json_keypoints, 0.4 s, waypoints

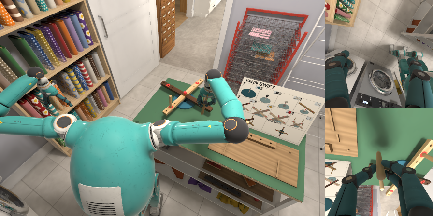R 336 -460 208, 16 2 -99, 22 97 5, 5, tips 0 -12 145, 12 13 147, -12 7 146. L 301 428 210, 0 0 -100, 0 -100 0, 126, tips 0 75 145, 12 -74 147, -12 -74 147. Base. Camera -351 -307 955, 65 9 -75, 8 -100 -5
{"right": {"points": [317.5, -462.1, 326.3, 333.6, -471.8, 207.1, 339.1, -447.4, 208.5], "thumb": [0.0, -11.8, 144.9], "index": [11.5, 13.1, 146.7], "middle": [-11.5, 7.5, 145.5]}, "left": {"points": [300.9, 428.1, 330.2, 301.1, 354.9, 210.3, 300.9, 501.0, 210.1], "thumb": [0.0, 75.1, 145.4], "index": [11.5, -74.1, 146.5], "middle": [-11.5, -74.1, 146.5]}, "base": [0.0, 0.0, 0.000]}

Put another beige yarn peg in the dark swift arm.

{"right": {"points": [317.5, -462.5, 326.4, 334.2, -469.7, 207.3, 338.6, -450.2, 208.4], "thumb": [0.0, -1.6, 140.7], "index": [11.5, 1.1, 141.7], "middle": [-11.5, 3.3, 143.7]}, "left": {"points": [300.9, 427.8, 330.3, 301.1, 354.6, 210.3, 300.9, 500.7, 210.3]}, "base": [19.9, 54.2, 0.033]}
